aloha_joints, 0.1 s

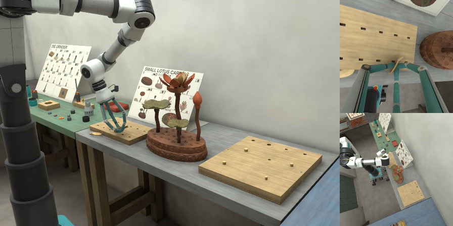R joints 84 16 -128 105 -121 71 31, 394 -88 53, 23 -25 -94, -34 -93 16, 2, tips 0 -12 199, 5 3 199, -4 3 199. Torso joints 487. Base. Camera -303 -1208 543, 63 71 -31, 74 -68 -4
[1.459, 0.274, -2.230, 1.827, -2.116, 1.239, 0.548, 0.01, 0.000, -0.012, 0.199, 0.005, 0.003, 0.199, -0.004, 0.003, 0.199, 0.487, 0.000, 0.000, 0.000]

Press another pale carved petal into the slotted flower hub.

[1.470, 0.234, -2.262, 1.807, -2.133, 1.280, 0.187, 0.00, 0.000, -0.003, 0.196, -0.004, -0.003, 0.195, 0.005, -0.004, 0.195, 0.487, 0.000, 0.000, 0.000]
